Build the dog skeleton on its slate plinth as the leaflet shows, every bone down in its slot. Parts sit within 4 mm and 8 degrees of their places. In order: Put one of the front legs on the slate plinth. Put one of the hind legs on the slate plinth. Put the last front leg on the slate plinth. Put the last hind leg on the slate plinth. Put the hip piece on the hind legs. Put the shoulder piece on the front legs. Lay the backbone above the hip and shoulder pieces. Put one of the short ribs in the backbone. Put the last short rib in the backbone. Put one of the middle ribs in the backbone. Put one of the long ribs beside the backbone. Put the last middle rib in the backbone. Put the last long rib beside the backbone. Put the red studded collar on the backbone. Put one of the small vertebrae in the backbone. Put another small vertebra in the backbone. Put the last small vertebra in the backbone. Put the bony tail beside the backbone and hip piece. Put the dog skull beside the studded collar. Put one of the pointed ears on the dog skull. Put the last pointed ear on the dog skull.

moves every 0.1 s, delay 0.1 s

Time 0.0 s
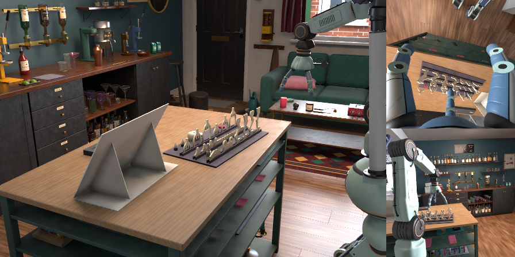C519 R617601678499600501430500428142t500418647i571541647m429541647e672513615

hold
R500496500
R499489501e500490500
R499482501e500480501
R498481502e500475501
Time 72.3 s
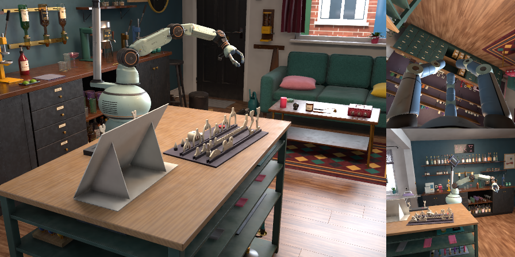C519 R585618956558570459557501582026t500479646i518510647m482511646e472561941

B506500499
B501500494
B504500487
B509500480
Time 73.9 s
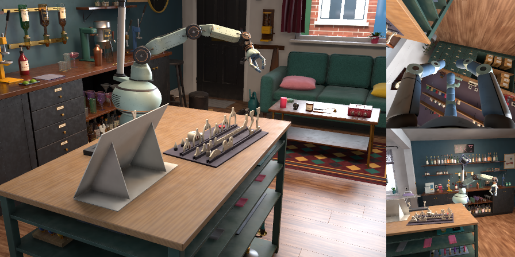C519 R611617886531570436590500544026t500479646i518510647m482511646e505561928

B539498419
B540498417
B541498416
B541498416
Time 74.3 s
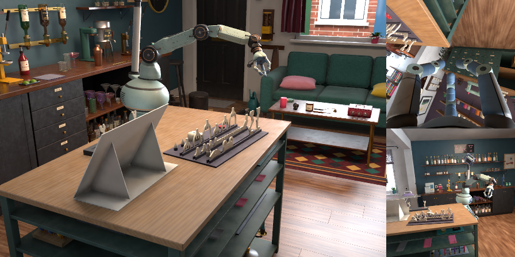C519 R610617853517570431597500523026t500479646i518510647m482511646e515561919

B541497415
B541497416
B540498417
B539498419
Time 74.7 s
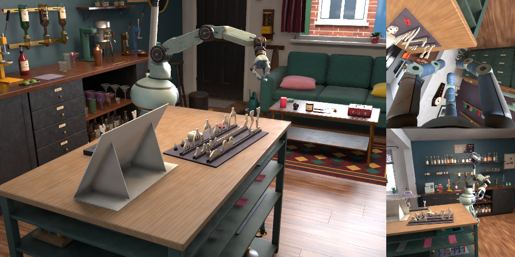C519 R599617812496570429600500495026t500479646i518510647m482511646e527561900

B538498421
B537498424
B536499427
B533499432
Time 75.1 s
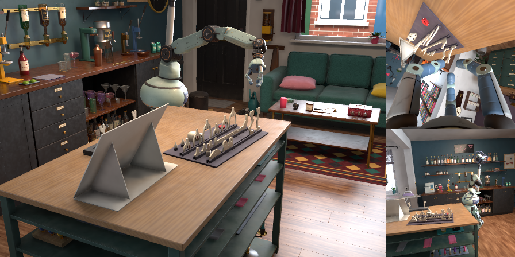C519 R584617785482570431597500475026t500479646i518510647m482511646e531561888

B531499436
B529499441
B527499445
B524499451
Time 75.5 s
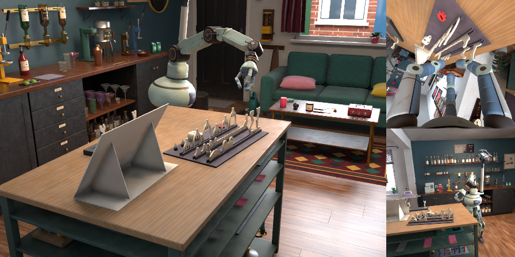C519 R563617762468570437589500455026t500479646i518510647m482511646e533561871

B521499457
B518500463
B514500469
B511500476
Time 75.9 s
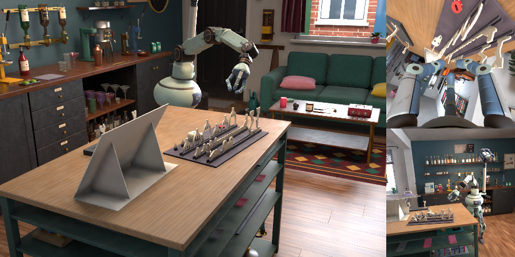C519 R550617751461570441584500445026t500479646i518510647m482511646e532561863

B509500483
B505500490
B503500496
B509500499
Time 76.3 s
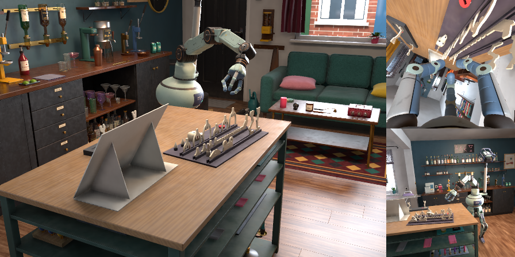C519 R546617748459570442582500442026t500479646i518510647m482511646e532561860

B523499500
B539498500
B551498500
B557498500
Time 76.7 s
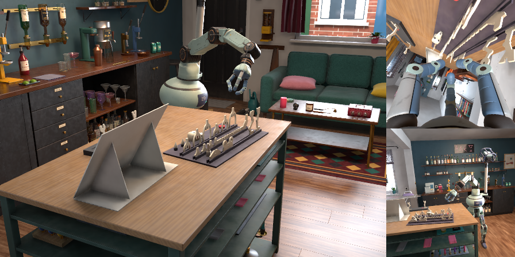C519 R558617740459570442582500442026t500479646i518510647m482511646e545561853

B558497500
B555497500
B548498500
B535499500
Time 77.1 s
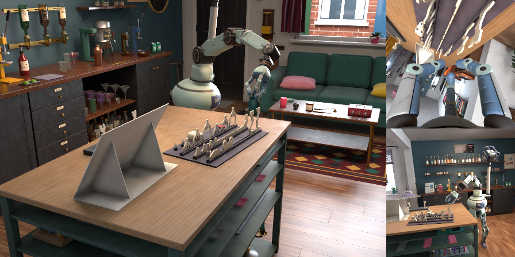C519 R579618728459570442582501442026t500479646i518510647m482511646e565561841

B521499500
hold
hold
hold
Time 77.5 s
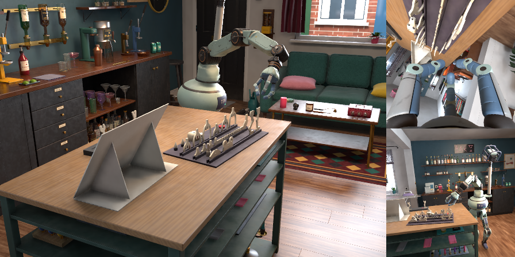C519 R583618726459570442582500442026t500479646i518510647m482511646e570562838

hold
hold
hold
hold
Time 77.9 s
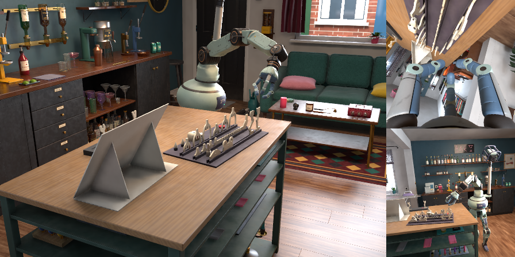C519 R583617726459570442582500442026t500479646i518510647m482511646e570561839

R500502502
R500505503
R500508503
R500512504500499499500
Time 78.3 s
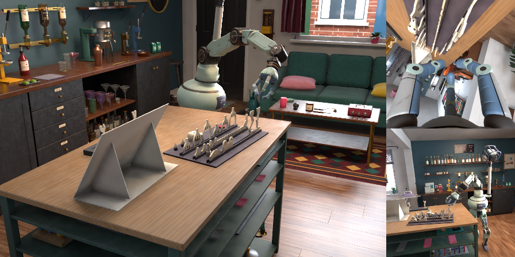C519 R583619727459570442582500442026t500479646i518510647m482511646e570560839

R500515505
R500515504
R500512502
R500508501
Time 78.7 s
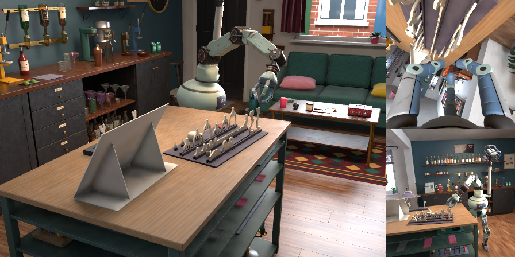C519 R583625728460571442582500443026t500479646i518510647m482511646e570560840

hold
R500501500
hold
hold
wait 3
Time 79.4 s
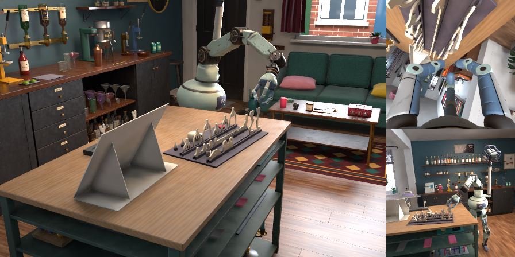C519 R583626728460571442582500443026t500479646i518510647m482511646e570560839

R498504501
R497509502
R497515502
R498520501
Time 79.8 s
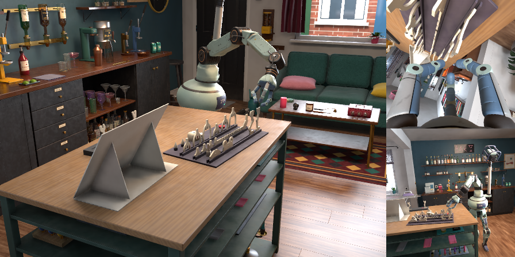C519 R583630729460571442582500443026t500479646i518510647m482511646e570560839

R499523500
R500522500
R501517500
R500509500
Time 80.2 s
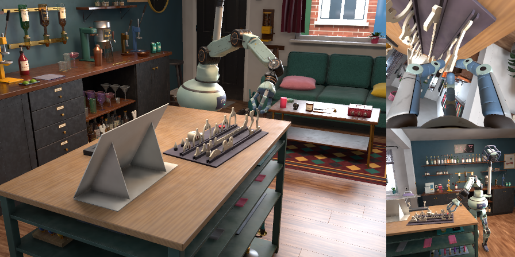C519 R582639729460571442582500443026t500479646i518510647m482511646e571564838

R500503500
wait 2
Rt500504500i495497499m504498500
hold
Rt500504500i495497500
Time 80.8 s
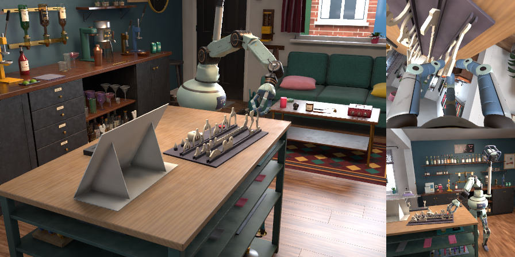C519 R582640729460571442582500443022t500480646i516509647m483510646e571564838

Rt500504500i496498500m504497500
Rt500504500i496498500
Rt500504500i496498500m504497500
Rt500504500i496498500m504498500
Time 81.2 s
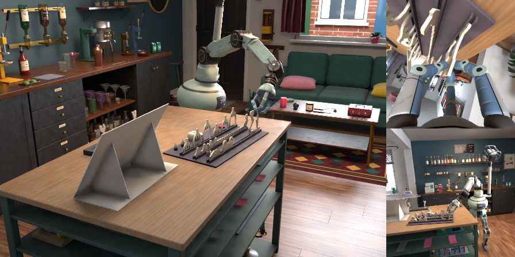C519 R582639729460571442582500443012t500485646i511507646m488507646e571564838

Rt500501500i496497500m504498500
Rt500499500i500499500m505497500
Rm505497500
Rm505497499
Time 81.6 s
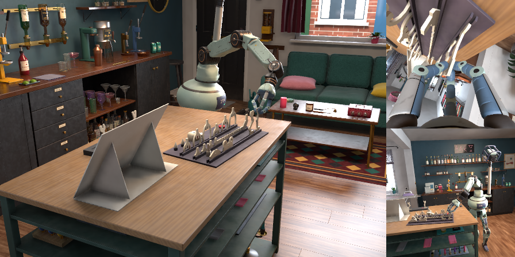C519 R582639729460571442582500443008t500485647i509506647m491505647e571564838

Rt500507497i493496496m506496496
Rt500517491i480489487m516490487
Rt500525485i471483477m525484477
R500498500t500526484i470483474m528483474
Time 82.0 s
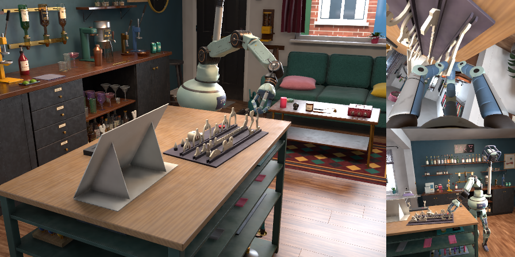C519 R582640729460571442582500443003t500487646i507504646m495504646e571564838

R500495500t500524485
R500488500i472483475
R500480500t500524485
R500472500
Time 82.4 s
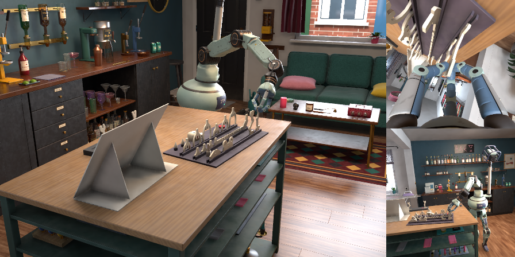C519 R582637729460571442582500443001t500488646i506504645m495504645e571563838

R500466500
R500460500
R499454501
R496454500
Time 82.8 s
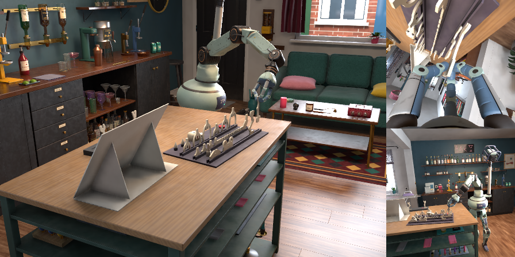C519 R582620729460571442582499443001t500488646i506504645m495504645e569555841

R489458500
R478469499
R465481499500500500500
R456492498500499500500
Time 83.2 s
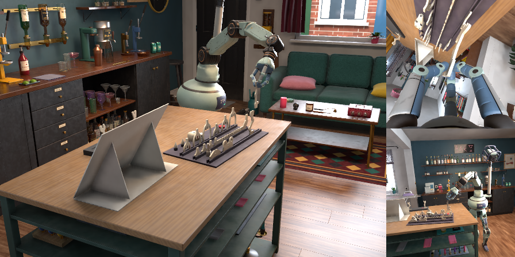C519 R575604729460571442582499443001t500488646i506504645m495504645e563547844

R450497498
R448499499500499500500
R446500499500499500500
R447501499500499500500
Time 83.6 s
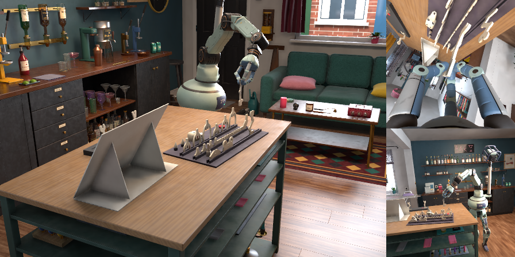C519 R554603728461570441583499444001t500488646i506504645m495504645e552538846

R448501499500499500500
R447500499500499500500
R448500499500499500500
R448500498500499500500
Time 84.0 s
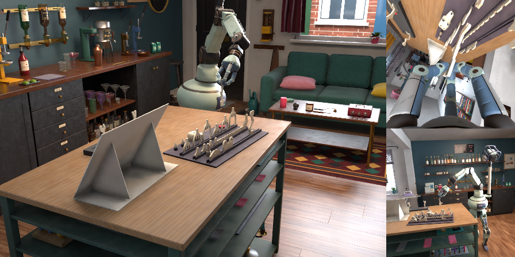C519 R531603728462570440584499446001t500488646i506504645m495504645e542533848

R447500498501499500500
R447500499501499500500
R448500499500499500500
R447500499500499500500
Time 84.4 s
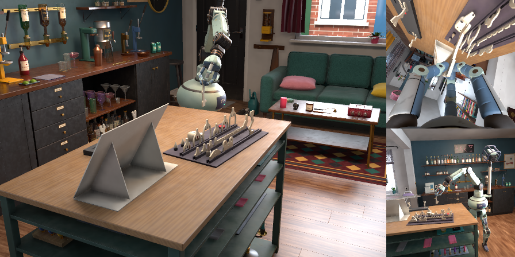C519 R511603727463571440585500447001t500488646i506504645m495504645e535532847

R447501499500499500500
R447501498500498500500
R447500498
R447499498499499500500
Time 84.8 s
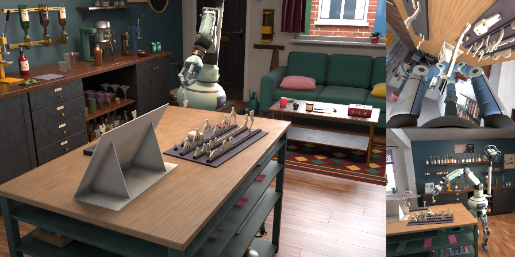C519 R488604727465571439586499449001t500488646i506504645m495504645e524533846

R448500499
R447501499500499500500
R447501499
R446500499500499500500
